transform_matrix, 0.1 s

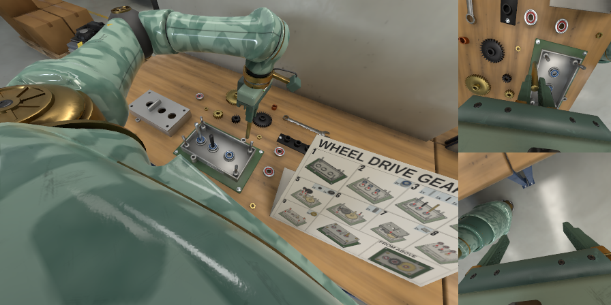R 120 -527 129, 0 -1 -100, 1 -100 1, 110. L 406 206 186, 2 0 -100, -99 -14 -2, 14. Base. Head 40 60. Camera 106 43 539, 38 32 -87, 64 -77 0
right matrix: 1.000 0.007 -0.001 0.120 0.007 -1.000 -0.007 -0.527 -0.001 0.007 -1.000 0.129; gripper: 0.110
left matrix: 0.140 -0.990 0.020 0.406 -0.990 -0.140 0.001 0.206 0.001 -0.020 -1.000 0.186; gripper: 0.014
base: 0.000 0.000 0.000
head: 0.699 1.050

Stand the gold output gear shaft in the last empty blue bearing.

right matrix: 1.000 0.007 -0.001 0.120 0.007 -1.000 -0.008 -0.527 -0.001 0.008 -1.000 0.130
left matrix: 0.148 -0.989 0.008 0.348 -0.989 -0.148 0.003 0.218 -0.001 -0.008 -1.000 0.182; gripper: 0.000
